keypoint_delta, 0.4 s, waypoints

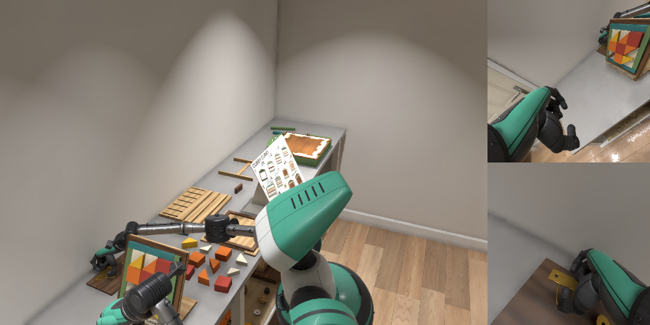R -553 1084 1246, -11 95 -28, -93 0 37, 21, tips 17 22 106, 17 72 107, 6 44 74, -10 40 66, -22 39 60. L -258 741 645, 0 100 0, 86 0 -51, 20, tips 17 -22 106, 17 -72 108, 6 -44 74, -10 -40 66, -21 -39 60. Base. Camera 1089, 0 43 90, 100 0 0

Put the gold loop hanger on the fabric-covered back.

R499507499504499498496499502t499500501i500499500m500500500r500500500l500501500 L500500500496500503503500498t500500500i500501499m500500499r500499499l500501499 B500500500
